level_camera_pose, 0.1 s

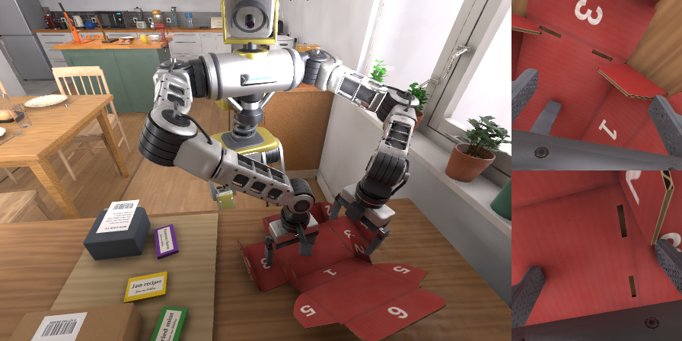R 95 549 372, 0 100 -1, -93 0 -36, 110. L 250 482 390, -8 100 3, 52 7 -85, 110. Base. Camera 564, 0 59 81, 100 -1 0
R524637343500600499407500464110 L563620347492600503552507415110 B500500500

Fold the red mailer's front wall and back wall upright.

R523641343500600500407500464110 L561621353489599509551513415110
